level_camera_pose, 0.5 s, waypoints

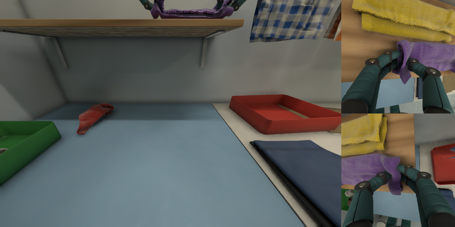R 176 -121 470, -22 89 41, 97 24 0, 8, tips 0 -21 146, 12 4 147, -12 5 147. L -51 -125 471, 23 88 41, 97 -25 0, 5, tips 0 19 146, 12 -3 147, -12 -4 146. Base. Head 0 29. Camera 289, 0 48 88, 100 0 0
R544470367478589541597524500008t500500500i500500500m500500500 L487469368523588541597475500005t500500500i500500500m500500500 B500500500 E500500

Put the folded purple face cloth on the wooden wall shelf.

R544475367478589541597524499000t500510496i500493497m500495498 L487473368523588541597475500000t500491497i500505498m500504498
